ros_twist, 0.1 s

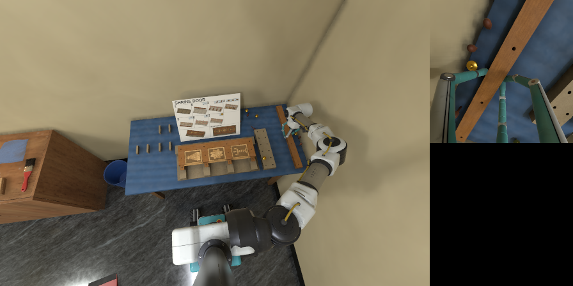R 576 -586 16, 0 0 -100, 1 100 0, 24, tips 0 -41 199, 4 5 199, -4 5 199. Base. Camera 41 -20 1155, 43 -5 -90, -13 -99 -1

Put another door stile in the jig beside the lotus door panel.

twist: {linear: {x: -0.028, y: 0.029, z: 0.076}, angular: {x: 0.02, y: 0.01, z: -0.08}}
gripper: {position: 0.029}
thumb: {thumb_x: 0.000, thumb_y: 0.000, thumb_z: 0.000}
index: {index_x: 0.000, index_y: 0.000, index_z: 0.000}
middle: {middle_x: 0.000, middle_y: 0.000, middle_z: 0.000}
cmd_vel: {linear: {x: 0.000, y: 0.000}, angular: {z: 0.00}}
